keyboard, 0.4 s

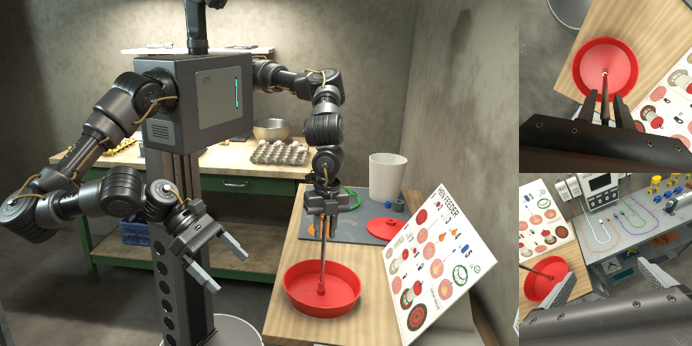R -70 465 651, 71 62 -33, -42 0 -91, 110. L 168 514 876, 0 100 0, 99 0 15, 30. Base. Camera 713, 0 36 93, 100 1 0

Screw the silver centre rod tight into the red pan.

L> q35 x23
